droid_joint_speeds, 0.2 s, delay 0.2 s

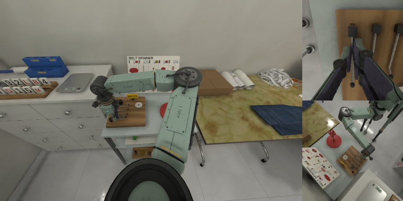R joints 32 104 -92 118 -78 81 -5, 609 200 68, 0 0 -100, 100 0 0, 4. Torso joints 574. Base. Head -3 45. Camera 237 -4 586, 70 -4 -71, -5 -100 0

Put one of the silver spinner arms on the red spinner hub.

[0.37, 0.23, 0.47, -0.09, 0.42, 0.34, -0.26, 1.00, 0.000, 0.000, 0.000, 0.00, 0.00, 0.00]
